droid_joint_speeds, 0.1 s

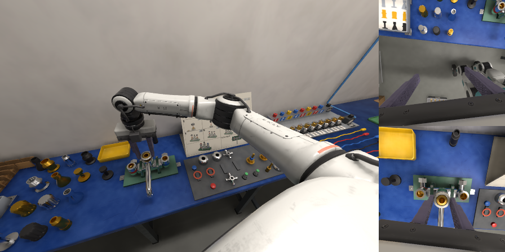R joints 80 13 -79 73 -102 95 -102, 528 -47 136, 0 0 -100, -33 -94 0, 46. L joints 110 81 -81 122 -71 112 -134, 319 360 312, 0 0 -100, 0 -100 0, 128. Torso joints 378. Base. Head -30 40. Camera 144 -42 577, 66 -38 -64, -50 -87 0

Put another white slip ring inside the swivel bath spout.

[-0.03, 0.00, -0.02, -0.01, -0.02, -0.04, -0.01, 0.67, 0.00, 0.00, 0.00, 0.00, 0.00, 0.00, 0.00, 0.00, 0.000, 0.000, 0.000, 0.00, 0.00, 0.00]
